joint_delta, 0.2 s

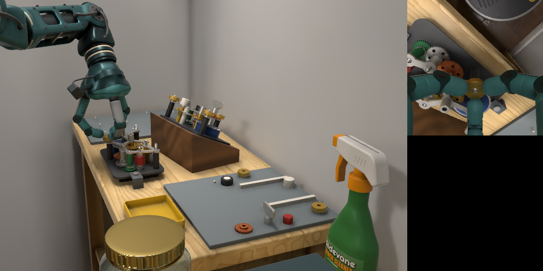R joints -60 0 90 -37 -106 -69, 268 200 65, 1 0 -100, -56 83 0, 19, tips 0 -18 136, 16 9 136, -15 9 136. Torso joints 840. Base. Camera 458 -701 379, 1 95 -32, 100 -1 1

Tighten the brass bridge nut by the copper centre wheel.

R487459546472613348503t500498500i502501500m498501500 B500500500
